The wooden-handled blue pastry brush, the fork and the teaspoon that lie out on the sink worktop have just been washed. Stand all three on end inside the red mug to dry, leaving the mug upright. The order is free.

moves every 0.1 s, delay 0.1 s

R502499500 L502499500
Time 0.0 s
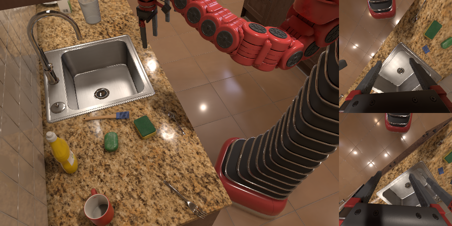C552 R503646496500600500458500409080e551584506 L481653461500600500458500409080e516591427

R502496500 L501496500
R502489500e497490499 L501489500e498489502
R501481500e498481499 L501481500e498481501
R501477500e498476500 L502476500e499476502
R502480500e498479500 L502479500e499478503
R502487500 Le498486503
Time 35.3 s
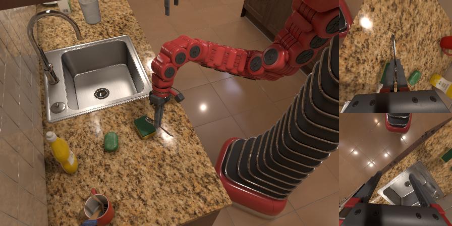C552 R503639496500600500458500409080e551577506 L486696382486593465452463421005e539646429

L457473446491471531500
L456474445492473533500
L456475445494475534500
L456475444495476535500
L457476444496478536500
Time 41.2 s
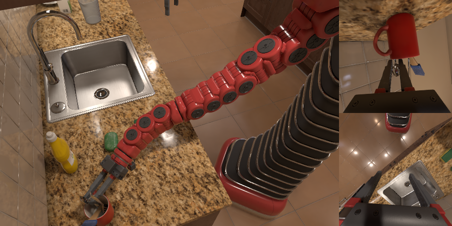C552 R503639496501600500458500409080e551577506 L436693310441530425578494437017e521658380

L516485521
L521478529
L526476537500500500500
L527474543e525515539
L524478547e520510544
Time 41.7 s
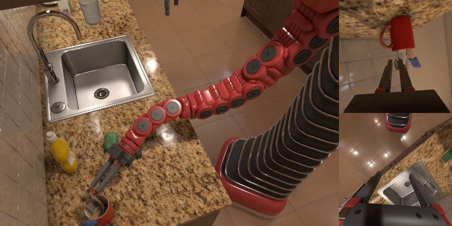C552 R503639496501600500458500409080e551577506 L443687320441530425577494437017e530665386

L519484549e515506545
L513488546
L509491542
L506492531
L505493520
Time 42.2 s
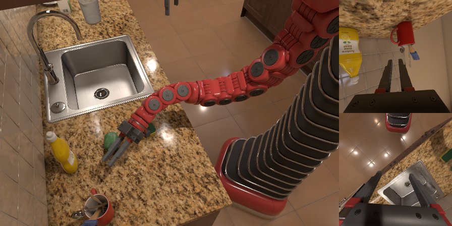C552 R503639496501600500458500409080e551577506 L448682338441530425577494436017e537669402

hold
L502497505
hold
hold
hold
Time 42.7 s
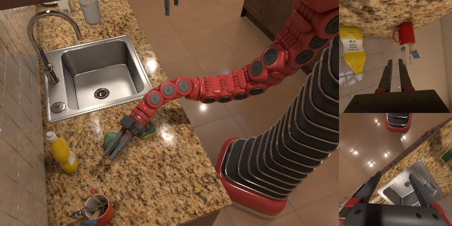C552 R503639496500600500458500409080e551577506 L449681343441530425577494437017e538669406

hold
hold
hold
L500499500
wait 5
R502502501
R502505501e499504500 Le498503501
R502510501e499509500 Le497506502
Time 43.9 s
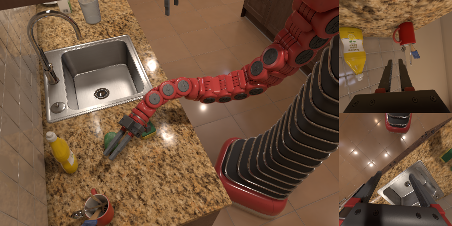C552 R503639496500600500458500409080e551577506 L449681343441530425577494437017e537669406

R502513500e498513499 Le496509503
R501516500e498517499 Le495510503
R501519500e498520499 Le495512503
R502522500e498523500 L501497500e494513503
R502525500e499525500 Le493514503
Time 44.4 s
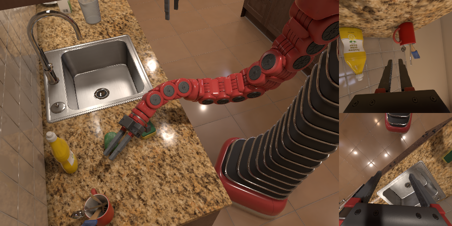C552 R503645496501600500458500409080e551582506 L449681343441530425577494437017e536672407

R502526500e499527500 Le493514504
R502527501e498527500 Le492514504
R502527500e498527500 Le492514504
R501527500e498527499 Le492514503
R501525500e498526499 L501498500e492513503
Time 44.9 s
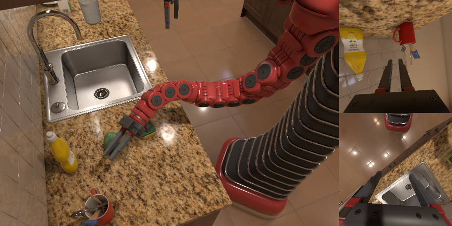C552 R503656496501600500458500409080e551593506 L449681343441530425577494437017e534678409

R502523500e498524500 Le493512503
R502521501e499521500 L502499500e494511502
R502518501e499518500 Le495509502
R502515501e498515500 Le495508501
R502511500e498510499
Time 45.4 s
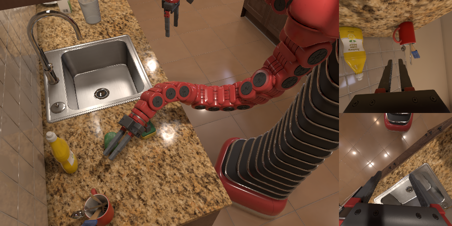C552 R503665496501600500458500409080e551603506 L449681342441530425577494437017e531682410

Re498506499 L501500500
L501499500
hold
hold
L503498497500501500520
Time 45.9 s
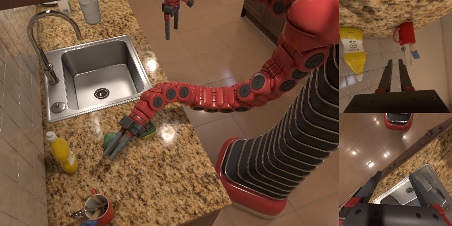C552 R503668496501600500458500409080e551606506 L449681342441530425577494437017e531684410

L505497491501502500500
L508496483502505499500
L510495475504508498500
L511494468505511496500
L510494464506513496500
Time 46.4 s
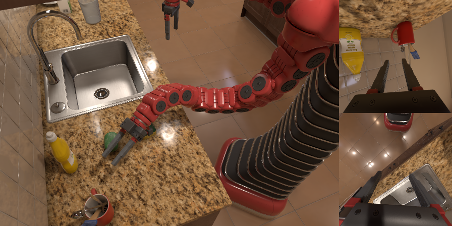C552 R503668496501600500458500409080e551606506 L450681338438532428574494433037e532683407

L508494463506514496500
L506493462506515496500
L503494462506515496500
L500497463505515496500
L496499467504511498500
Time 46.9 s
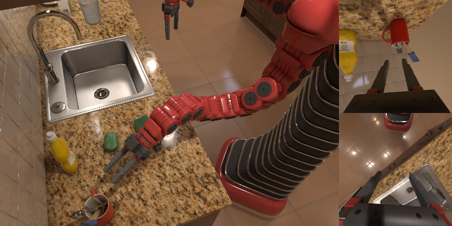C552 R503668496500600500458500409080e551606506 L453679325429541442562496422037e533678389

L494501472503508499500
L493502481
L494503489
hold
hold
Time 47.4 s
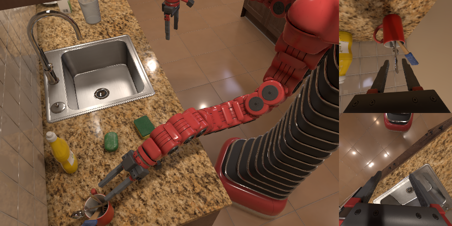C552 R503668496500600500458500409080e551606506 L450680312424546454551498414037e533675374

hold
hold
L498500498500500500497
L494502496
L489506493
L485508490
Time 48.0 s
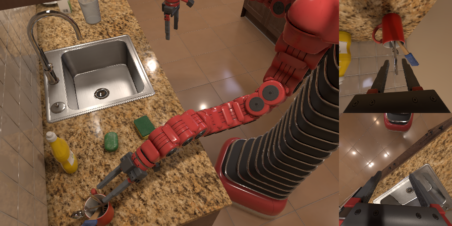C552 R503668496500600500458500409080e551606506 L449681311424546454551499414034e532675372

L481510488
L480510486
L479512486
L480513486
L479511486
